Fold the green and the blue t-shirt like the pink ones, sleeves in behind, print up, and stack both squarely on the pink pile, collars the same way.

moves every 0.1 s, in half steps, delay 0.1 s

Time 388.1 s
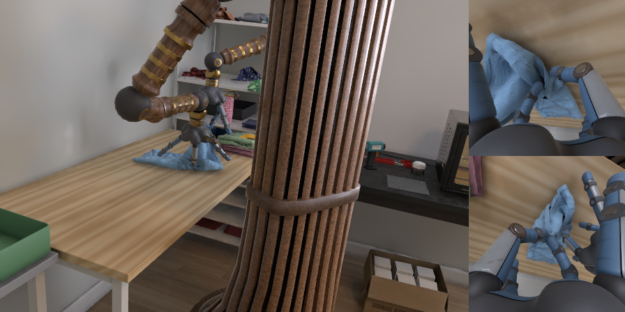C519 R479619693500600500429500430000t500490675i629500671m500510673r385500677e568509732 L467651667498597525508525403028t500524679i646500657m500476679r354500657e427571555

L508512504
L506514502
L504516500
L502518500
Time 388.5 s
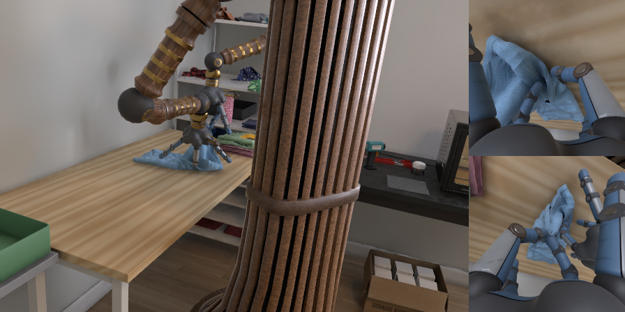C519 R479619693500600500429500430000t500490675i629500671m500510673r385500677e568509732 L469655669498597525508525403028t500524679i646500657m500476679r354500657e429573556

L502518498
L502514496
L500512498t500498500m500502500
L500508498t500497498i499500501m500504498r501500501
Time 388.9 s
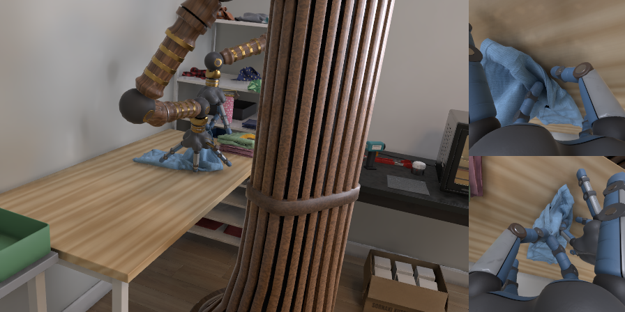C519 R479619693500600500429500430000t500490675i629500671m500510673r385500677e568509732 L469659669498597525508525404028t500524679i646500657m500476679r354500657e430573556

L502502500t500498500i499500500m500502500r499500500
Lt500497499m500503499r500500501
L502498500t500493497i497500502m500510495r505500504
L500498500t500497501i503500497m500503501r501500500
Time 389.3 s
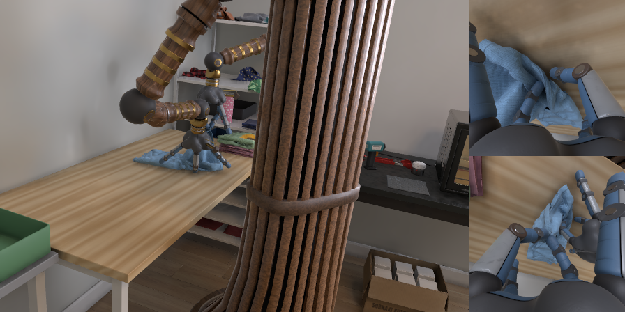C519 R479619693500600500429500430000t500490675i629500671m500510673r385500677e568509732 L469660669498597525508525404023t500521678i643500660m500479678r354500657e430573557

L500498502t500498499i504500496m500503499r501500500
Lt500493496i503500498m500510495r504500503
L502498500t500498501i506500495m500501502r498500498
L502498500m500499503r497500498
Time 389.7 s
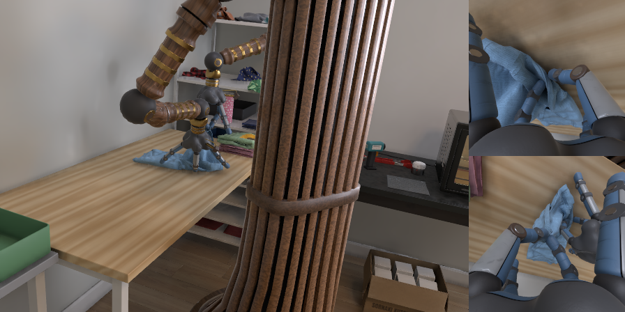C519 R479619693500600500429500430000t500490675i629500671m500510673r385500677e568509732 L469660669498597525508525404014t500517678i640500663m500484677r356500659e430573557

L502498502t500502504m500497505
Lt500497501m500502501
L500498500t500491495i499500501m500513493r503500503
Lt500483490i495500504m500524485r507500506
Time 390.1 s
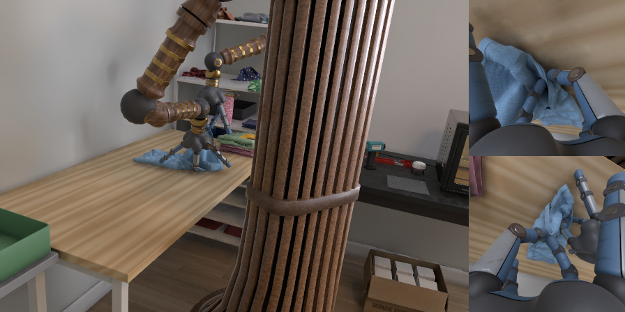C519 R479619693500600500429500430000t500490675i629500671m500510673r385500677e568509732 L469659670498597525508525404010t500515679i645500658m500485679r354500657e430574557

Lt500480487i491500508m500529480r508500506
Lt500481488m500528480r508500506
Lt500481487i492500506m500528479r508500506
Li492500506r508500505
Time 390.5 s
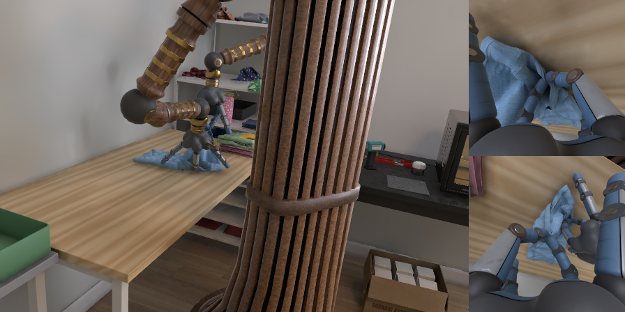C519 R479619693500600500429500430000t500490675i629500671m500510673r385500677e568509732 L469659670498597525508525404000t500510677i638500664m500490677r362500664e430573557

Li492500506r508500505
Li492500505r508500505
Li497500502r508500505
Lr508500505
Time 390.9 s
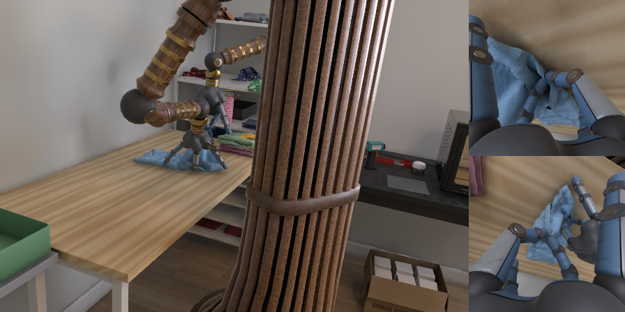C519 R479619693500600500429500430000t500490675i629500671m500510673r385500677e568509732 L469659670498597525508525404000t500510677i630500671m500490677r371500670e430573557

Lr509500504
Lr508500504
Lr506500503
hold
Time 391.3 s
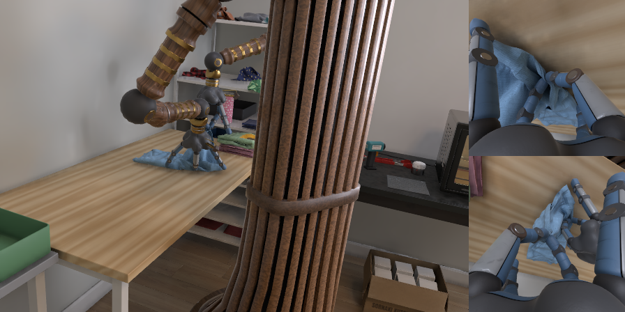C519 R479619693500600500429500430000t500490675i629500671m500510673r385500677e568509732 L469659670498597525508525404000t500510677i626500673m500490677r381500675e430573557

R504500502 L500496496500504500500e502502502
R506502506500498500500 L498494496498508502500
R508502508500496500500 L498492494496508502500
R508502510 L498490494496510500500
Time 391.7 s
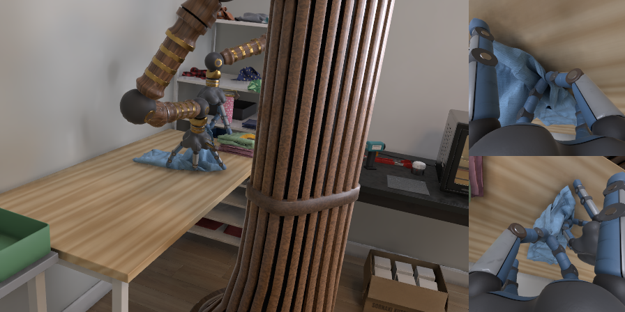C519 R480619694500600500429500430000t500490675i629500671m500510673r385500677e569509732 L468659669498597525505525403000t500510677i626500673m500490677r384500677e430573557

R508502510500498502500e504494502 L498490494496510500500
R508502510500496502500 L498490494496510502500
R510502510 L498490492496512502500
R510504512502498500500 L496488492496512502500
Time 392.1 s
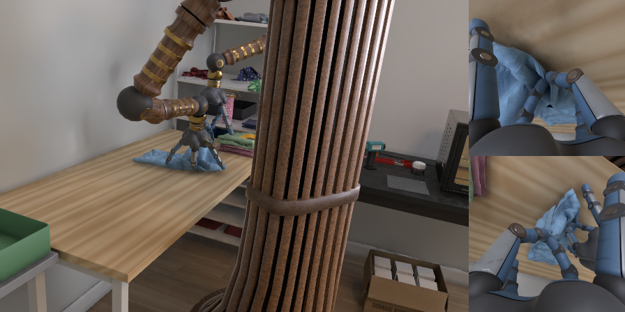C519 R481620696499600500431499428000t500490675i629500671m500510673r385500677e570508732 L468657668499598521497521402000t500510677i626500673m500490677r384500677e427571559

R510504512502496500500 L496488492494512502500
R510504512500496500500 L496490492494514500500
R510506514500496500500 L494490492494514500500
R510506514 L494490492494514502500
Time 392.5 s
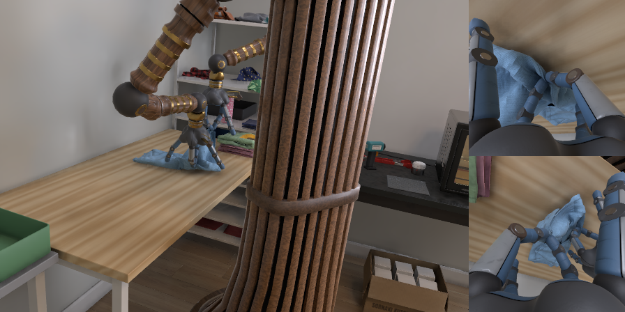C519 R483621699499600500433500426000t500490675i629500671m500510673r385500677e573508733 L467655667500598518487518402000t500510677i626500673m500490677r384500677e423569561

R510506512500496500500 L494490490494514502500
R510506512500496500500 L492490490494514502500
R510506512500496500500 L492490490494514502500
R510506512500496500500 L492490490494514502500
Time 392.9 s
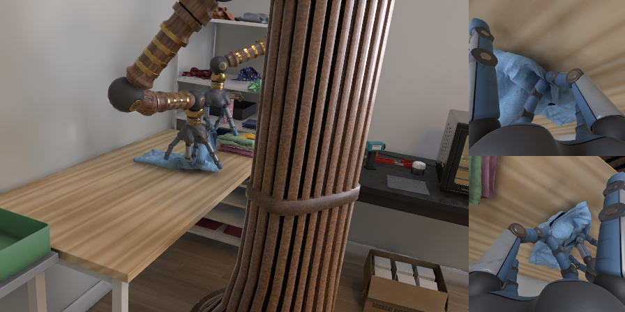C519 R485623703500600500435500424000t500490675i629500671m500510673r385500677e575508733 L465653665501599513476513404000t500510677i626500673m500490677r384500677e419566563

R510508512 L492490490494514500500
R510508512500496500500 L492492492494514500500
R510508512 L492492490494514502500
R510508512502498500500 L490492490494512502500
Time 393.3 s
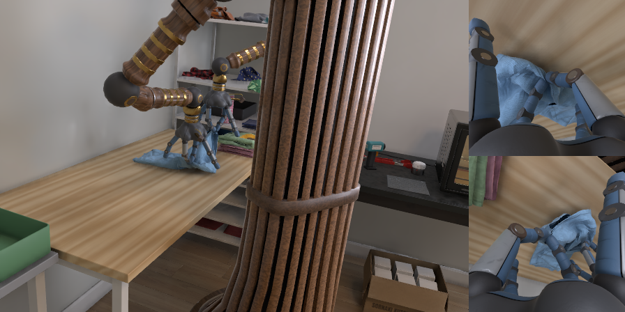C519 R487625706500600500437500422000t500490675i629500671m500510673r385500677e577508733 L463651663502600509466509406000t500510677i626500673m500491677r384500677e415563565

R510510510502496500500 L492492490496512502500
R510508510500496500500 L492492492496512502500
R508508510 L492494492494512502500
R508508508500496500500 L492494492494512500500
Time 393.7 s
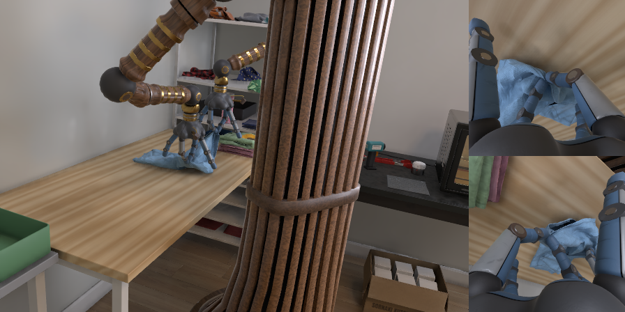C519 R489627709500600500439500421000t500490675i629500671m500510673r385500677e578509733 L461650661500600505457505410000t500510677i626500673m500491677r384500677e412560567

R508508508 L492494492496510500500
R506506508 L492494492496510502500
R506506506500498500500e498500500 L494494492496510502500
R506504506e500494502 L496496492498508500500
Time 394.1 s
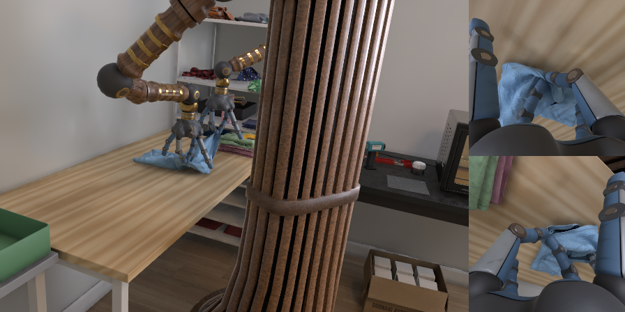C519 R490629711500600500441500419000t500490675i629500671m500510673r385500677e579509733 L459649659500600501449501414000t500510677i626500673m500491677r384500677e409557569

R504502502 L498498496498504500500
L498498498
R502498498
hold
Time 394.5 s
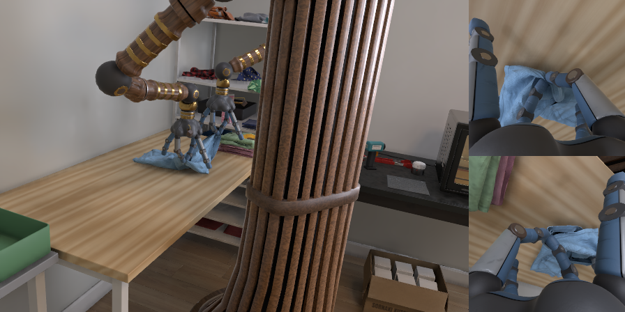C519 R491630712500600500441500419000t500490675i629500671m500510673r385500677e579509733 L458648658500600499446499416000t500510677i626500673m500491677r384500677e408556570

hold
hold
R504502498500498502500 L502498498500502502500
R508506498500496502500 L500498496500504502500
R510510498500496500500 L500500496498506502500
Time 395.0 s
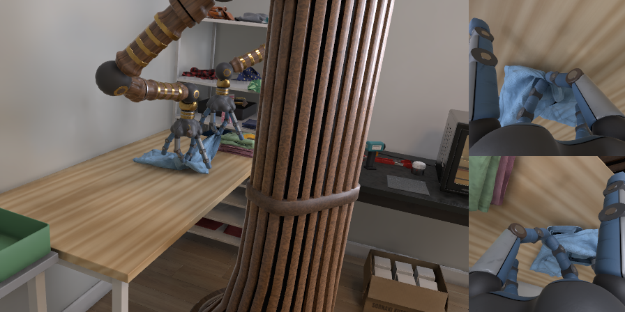C519 R491631712499600500442499418000t500490675i629500671m500510673r385500677e580509733 L458648658499600499445499416000t500510677i626500673m500491677r384500677e408556570

R510510500 L500500496498506502500
R512512500502498500500 L500500496498508502500
R514512498502496500500 L500500494498508502500
R514512496500496500500 L500500494496508504500
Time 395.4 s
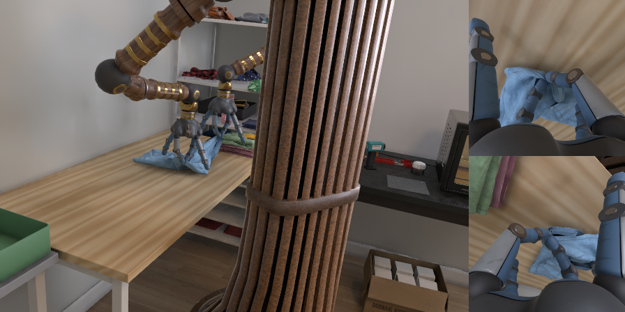C519 R493633712500600500444500417000t500490675i629500671m500510673r385500677e581510733 L457648657498600498441497419000t500510677i626500673m500491677r384500677e407555571

R512514498500496500500 L500500496496508504500
R512514498500496500500 L500500496496508504500
R512514496500496500500 L500502496498508504500
R512516496500496500500 L500502496498508502500
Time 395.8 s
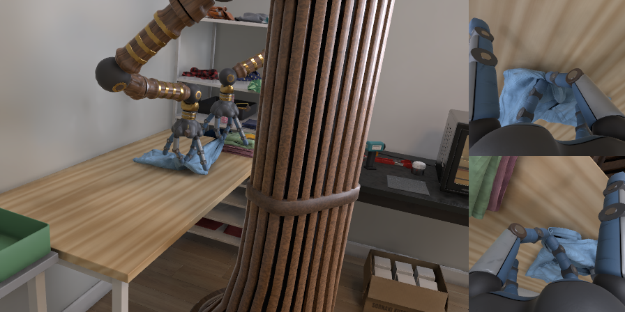C519 R496637712500600500447500415000t500490675i629500671m500510673r385500677e582512733 L457649657495600495436493423000t500510677i626500673m500491677r384500677e406554574

R512516496500494500500 L500502496496510502500
R512516496 L502504496496510504500
R512516496500496500500 L502506496496508504500
R510516496500496500500 L502506498496508504500
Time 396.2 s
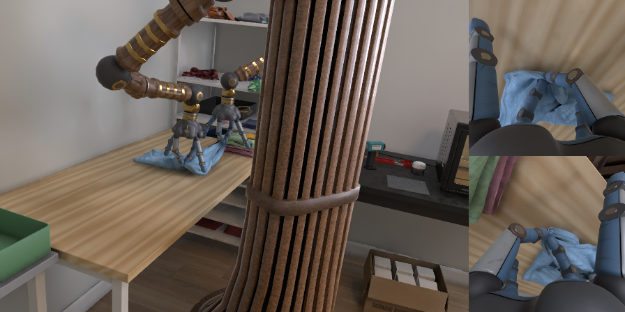C519 R498641711500600500450500413000t500490675i629500671m500510673r385500677e583513732 L457650656492599493431490428000t500510677i626500673m500491677r384500677e406553577

R510516494500496500500 L504504498498508502500
R510516494500496500500 L504504498498508502500
R510516494502496500500 L502504498498508504500
R508516494502496500500 L502504498496508504500
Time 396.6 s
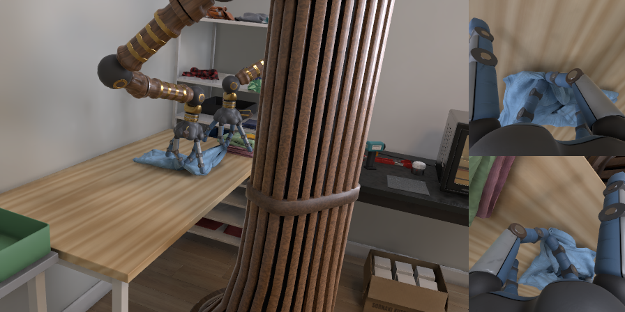C519 R500645710500600500453500412000t500490675i629500671m500510673r385500677e584516731 L457651656490599492427487433000t500510677i626500673m500491677r384500677e406552580

R508514494500496500500e494504498 L504506498496508502500
R508512494500496500500 L504506498498508502500
R506512494500496500500 L502504498498506502500
R506512494 L502502498498506502500
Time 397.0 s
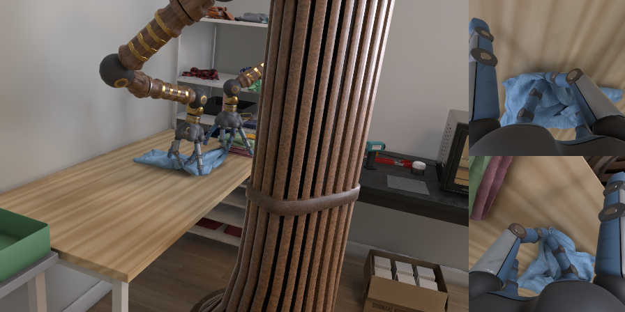C519 R501648710500600500455500411000t500490675i629500671m500510673r385500677e584517731 L458652656488599490424484437000t500510677i626500673m500491677r384500677e407552583

R506510496500498502500 L502502498498506502500
L502502498
R502500496
hold
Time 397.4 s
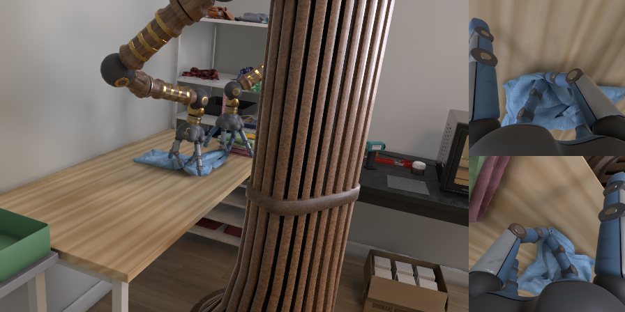C519 R502650709499600500457500410000t500490675i629500671m500510673r385500677e584518730 L458653656486598489422482440000t500510677i626500673m500491677r384500677e407551585

hold
Li504500497
Lt500487491i505500496m500520486r492500496
Lt500498498i514500490m500505496r483500491
Lt500506502m500494502r478500487
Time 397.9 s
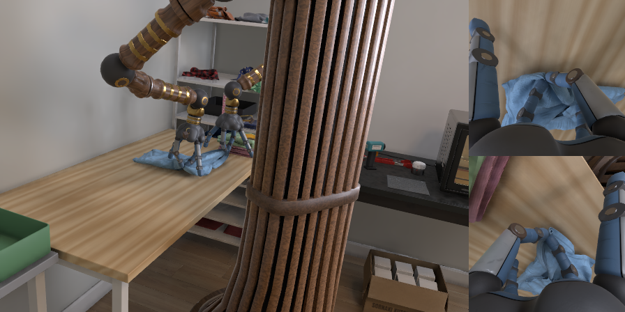C519 R502650709499600500457500410000t500490675i629500671m500510673r385500677e584518730 L458653656486598489422482440000t500510677i626500673m500491677r381500675e407551585

Lt500507502i520500484m500492502r480500487
Lt500508502i511500490m500491503r485500489
Li505500496r491500492
Lt500504500i505500496m500495500
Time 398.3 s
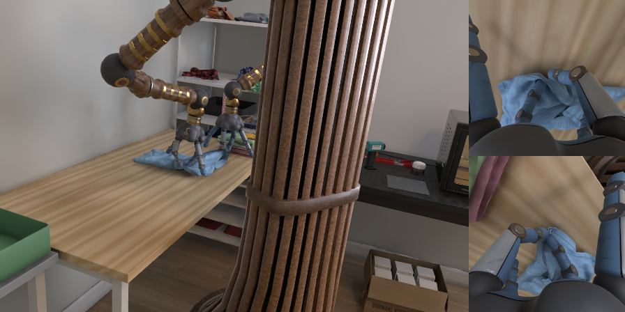C519 R502650709499600500457500410000t500490675i629500671m500510673r385500677e584518730 L458653656486598489422482440015t500518679i642500661m500483679r357500661e407551585

Li503500497m500497500r497500497
Li504500497r497500497
Lt500503500m500497500r497500497
Lt500503500m500496500r497500497
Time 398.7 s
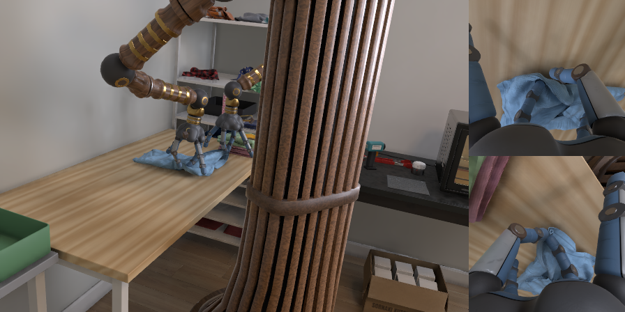C519 R502650709499600500457500410000t500490675i629500671m500510673r385500677e584518730 L458653656486598489422482440021t500521679i646500658m500480679r358500662e407551585

Lt500503500r497500497
Lr497500497
Lt500503500m500497500
Lt500504500m500496500r497500497
Lr496500497
